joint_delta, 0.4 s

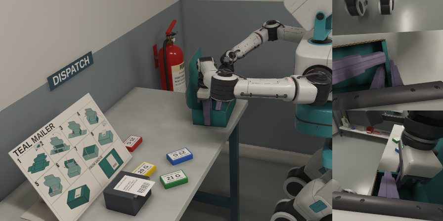R joints 91 26 -100 94 -47 35 -54, 441 120 879, -9 83 -55, 99 11 1, 0. L joints 100 32 -102 94 -82 83 -113, 482 138 825, 0 0 -100, -11 99 0, 16. Torso joints 250. Base. Camera -100 1562 1698, 43 -78 -47, -90 -44 -9

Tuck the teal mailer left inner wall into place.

R521495493504496505523500 L500499500501499500502510 B500500500
